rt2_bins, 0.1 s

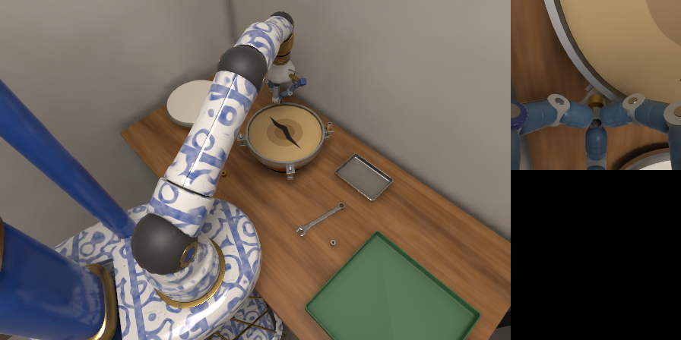R 472 465 898, -1 0 -100, -99 14 1, 9, tips 0 -12 132, 11 6 133, -11 7 132. Base. Camera 172 -254 1642, 14 54 -83, 93 -35 -7

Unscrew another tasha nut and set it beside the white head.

0 128 128 128 128 128 147 255 128 128 128 128 128 128 128 128 128 128 128 128
